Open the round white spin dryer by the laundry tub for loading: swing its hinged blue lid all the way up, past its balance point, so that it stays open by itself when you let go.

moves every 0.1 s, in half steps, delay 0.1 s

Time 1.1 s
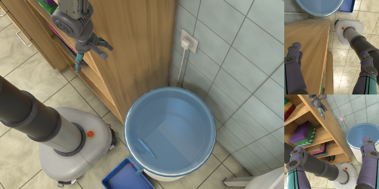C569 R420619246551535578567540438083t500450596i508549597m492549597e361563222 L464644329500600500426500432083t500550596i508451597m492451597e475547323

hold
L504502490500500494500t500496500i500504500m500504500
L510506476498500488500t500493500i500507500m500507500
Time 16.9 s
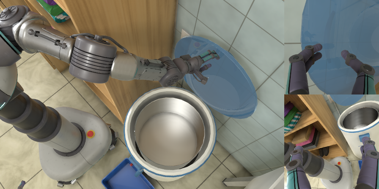C569 R420687246551535578567540438083t500450596i508549597m492549597e361631222 L545674341581543539467589470028t500520596i508481597m492481597e471617313

L508500508
L510500508
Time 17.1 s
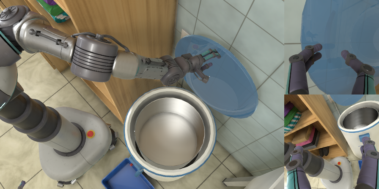C569 R420687246551535578567540438083t500450596i508549597m492549597e361631222 L546674341581543539467589470028t500520596i508481597m492480597e472618314

L510500510
L510500510
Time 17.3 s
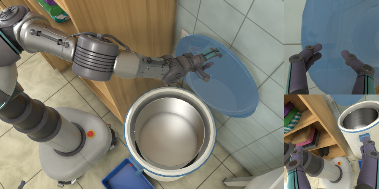C569 R420687246551535578567540438083t500450596i508549597m492549597e361631222 L547674342581543539467589470029t500520596i508481597m492480597e472618315

L510500510
L512502512
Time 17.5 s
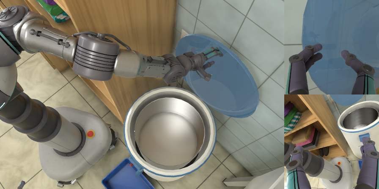C569 R419687246551535578567540438083t500450596i508549597m492549597e361631222 L548674343581543539467590470028t500520596i508481597m492482595e473619315

L502502502
Lm500493504
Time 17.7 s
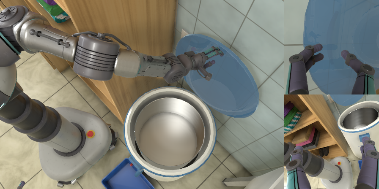C569 R419687246551535578567540438083t500450596i508549597m492549597e361631222 L548674343581543540467590470027t500520596i508481597m492483594e473619315

Lm500493503
Lm500493503
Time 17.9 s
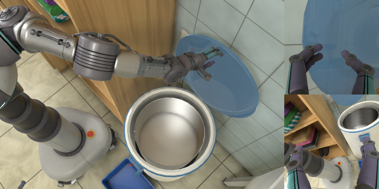C569 R420687246551535578567540438083t500450596i508549597m492549597e361631222 L548674343581543540467590470027t500520596i508481597m492483596e473619315

L502502504m500492503
hold
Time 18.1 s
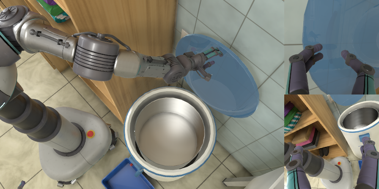C569 R420687246551535578567540438083t500450596i508549597m492549597e361631222 L547674343581543540467590470027t500520596i508481597m492483596e473619315

L502502502t500501500i500498500m500490502
L490498494t500505500i500495500m500485501
